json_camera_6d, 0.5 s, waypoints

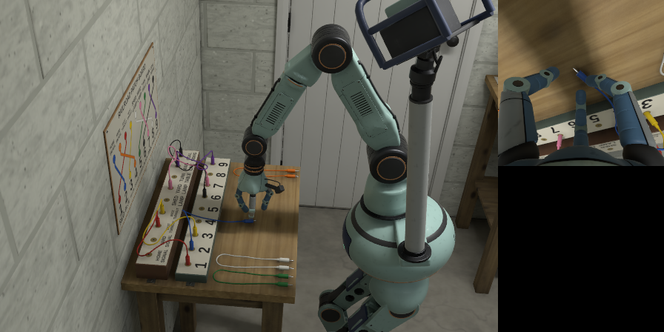R 7 137 1875, -4 83 56, -86 25 -45, 37, tips 0 -45 147, 15 9 147, -15 9 147. Base. Camera 1239, 2 -82 -57
{"arm": {"position": [0.007, 0.137, 1.875], "rotation": [0.510, 0.498, -0.701, -0.859, 0.252, -0.445], "gripper": 0.037, "thumb": [0.000, -0.045, 0.147], "index": [0.015, 0.009, 0.147], "middle": [-0.015, 0.009, 0.147]}, "base": [0.000, 0.000, 0.000]}

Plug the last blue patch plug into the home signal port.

{"arm": {"position": [-0.011, 0.149, 1.870], "rotation": [0.514, 0.496, -0.700, -0.857, 0.273, -0.436], "gripper": 0.037, "thumb": [0.000, -0.045, 0.147], "index": [0.015, 0.009, 0.147], "middle": [-0.015, 0.009, 0.147]}, "base": [0.000, 0.000, 0.000]}
